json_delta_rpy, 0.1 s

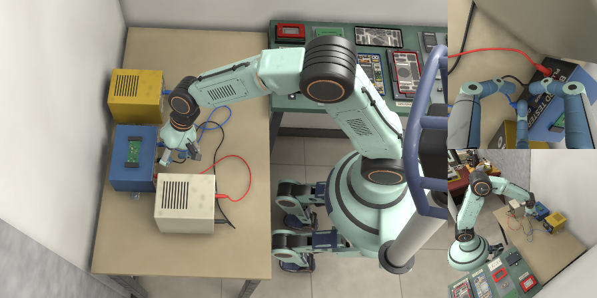R 513 32 874, 18 23 -96, 96 16 21, 28, tips 0 -21 132, 18 10 132, -22 12 134. Base. Camera 324 506 1995, 4 -42 -91, -99 -15 3

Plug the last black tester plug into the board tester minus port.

{"arm": {"position": {"x": -5.9, "y": -0.7, "z": 15.3}, "rotation": {"roll": 0.6, "pitch": -3.9, "yaw": 0.0}, "grip": 0.17}}
